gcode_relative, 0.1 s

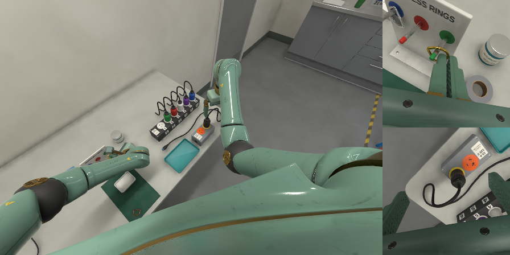R 473 -281 239, 0 0 -100, 0 100 0, 110. L 481 229 101, 53 64 -55, 78 -63 0, 2. Base. Camera 88 -23 773, 53 -18 -83, -32 -95 0

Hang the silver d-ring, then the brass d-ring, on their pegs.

T2 G91 G1 X2.6 Y1.5 Z-1.9 A0.0 B0.0 C0.0 S0.3
